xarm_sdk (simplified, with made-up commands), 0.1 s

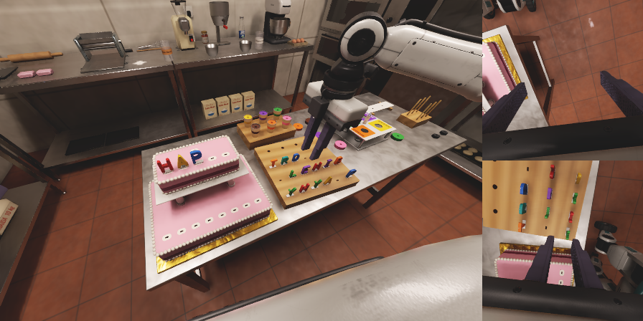R 414 -294 234, 0 1 -100, -100 -9 0, 30. L 392 412 320, 0 0 -100, 0 100 0, 128. Base. Head -15 48. Camera 146 -20 558, 65 -17 -74, -26 -97 0
right.set_servo_cartesian([414.3, -293.7, 234.0, 179.9, 0.4, -84.8])
right.set_gripper_position(198)
left.set_servo_cartesian([392.4, 411.5, 320.0, 179.8, -0.1, -180.0])
left.set_gripper_position(850)
base.move(0.0, 0.0, 0.0)
head.move(-14.9, 48.0)

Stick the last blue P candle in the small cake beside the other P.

right.set_servo_cartesian([406.8, -339.7, 210.1, 179.9, -0.2, -85.3])
left.set_servo_cartesian([392.4, 411.4, 320.0, 179.7, -0.1, -180.0])
head.move(-15.1, 48.0)
